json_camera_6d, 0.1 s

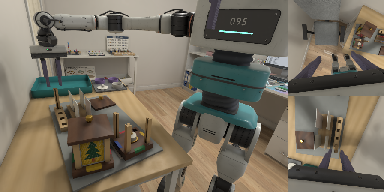R -406 -57 719, -7 91 40, -82 18 -54, 36. L 187 -121 269, -7 91 40, -82 -28 50, 128. Base. Camera 428, 7 -91 -40
{"right": {"position": [-0.406, -0.057, 0.719], "rotation": [0.564, 0.370, -0.739, -0.823, 0.176, -0.540], "gripper": 0.036}, "left": {"position": [0.187, -0.121, 0.269], "rotation": [-0.571, 0.296, -0.766, -0.818, -0.285, 0.500], "gripper": 0.128}, "base": [0.000, 0.000, 0.000]}

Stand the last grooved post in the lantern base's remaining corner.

{"right": {"position": [-0.407, -0.048, 0.722], "rotation": [0.560, 0.371, -0.741, -0.826, 0.175, -0.537], "gripper": 0.036}, "left": {"position": [0.187, -0.121, 0.269], "rotation": [-0.571, 0.296, -0.766, -0.818, -0.285, 0.500], "gripper": 0.128}, "base": [0.000, 0.000, 0.000]}
